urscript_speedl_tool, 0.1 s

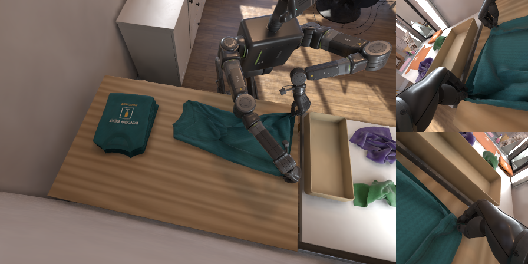R 434 1050 229, -14 99 3, 98 14 -17, 0, tips 14 40 124, 22 51 126, 3 49 127, -13 47 121, -27 49 109. L 519 994 547, 0 100 0, -53 0 85, 0, tips 16 -41 125, 22 -53 126, 2 -47 124, -13 -47 121, -27 -49 109. Base. Camera 1070, -1 92 40, 100 1 0

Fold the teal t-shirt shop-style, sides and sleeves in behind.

speedl(in_tool([0.000, 0.000, 0.000, 0.00, 0.00, 0.00]), a=5) # right
rq_move(255) # right
set_thumb([0.000, 0.000, 0.000]) # right
set_index([0.000, 0.000, 0.000]) # right
set_middle([0.000, 0.000, 0.000]) # right
set_ring([0.000, 0.000, 0.000]) # right
set_little([0.000, 0.000, 0.000]) # right
speedl(in_tool([-0.005, 0.004, -0.020, 0.00, 0.00, 0.00]), a=5) # left
rq_move(255) # left
set_thumb([0.000, 0.000, 0.000]) # left
set_index([0.000, 0.000, 0.000]) # left
set_middle([0.000, 0.000, 0.000]) # left
set_ring([0.000, 0.000, 0.000]) # left
set_little([0.000, 0.000, 0.000]) # left
set_base([0.000, 0.000, 0.00])
